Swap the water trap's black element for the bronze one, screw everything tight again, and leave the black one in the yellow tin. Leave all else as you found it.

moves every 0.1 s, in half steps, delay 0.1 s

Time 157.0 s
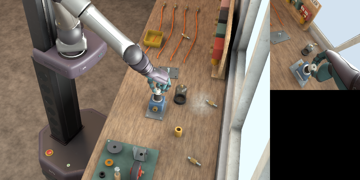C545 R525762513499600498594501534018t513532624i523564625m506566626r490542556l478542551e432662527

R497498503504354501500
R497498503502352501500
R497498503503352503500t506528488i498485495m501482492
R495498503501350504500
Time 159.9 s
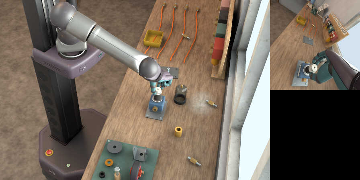C545 R525762513499600499564501577032t515523624i524570625m506571625r490540565l479539558e436672515

R496500501500642498500
R496500501500630498500
R499498502500608498500
R498496500500588498500
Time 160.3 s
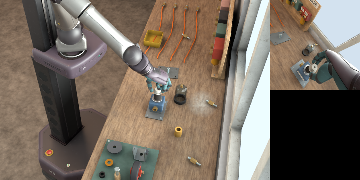C545 R525763513498600500600502505032t515523624i524570625m506571625r490540565l478539559e434657536

R498496500500572498500e545474598
R498494500498562499500
R500496502498554499500e540490579
R500496502500550500500
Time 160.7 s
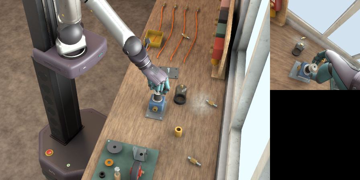C545 R525763513499600501589501455032t515523624i524570625m506571625r490540565l478539559e443651557

R498498500500550500500
R498496500500552500500e539502569
R498496500500554500500
R500498500500560500500
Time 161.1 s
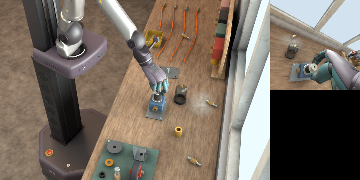C545 R525763513499600501575501434032t515523624i524570625m506571625r490540565l478539560e448651566

R500498498500574500500e549514566
R500498500498586499500
R500498500498606499500
R500498500498624500500
